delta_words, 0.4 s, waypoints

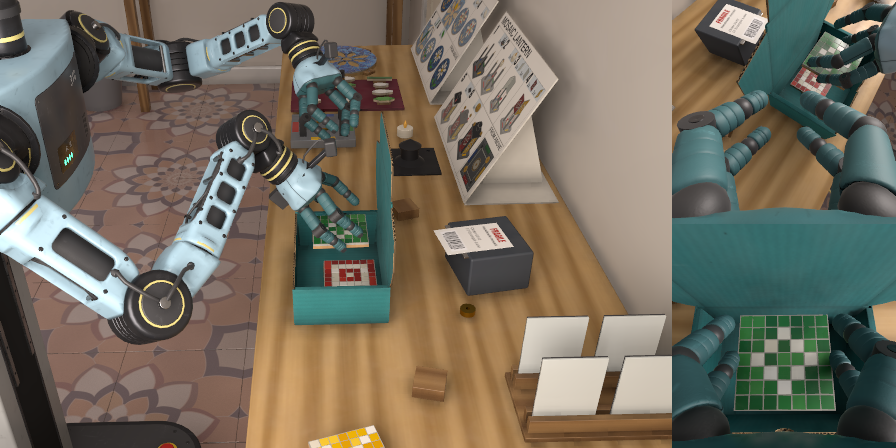R 12 646 1036, 71 71 2, 3 -1 -100, 81, tips 19 -49 131, 19 48 131, -19 50 131, -19 -50 131. L 1 560 1212, 40 68 -62, -83 -3 -56, 26, tips 19 21 130, 19 -21 130, -19 -20 130, -19 20 130. Base. Camera 766, 0 53 85, 100 1 0

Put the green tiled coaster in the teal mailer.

R right 0 tipaway 0 close 1t500500501i500500501m500456494r500543494 L right 37 down 12 away 29 tipnear 2 cw 20 tipright 2 open 4t500502501i500498501m500497501r500503501 B500500500
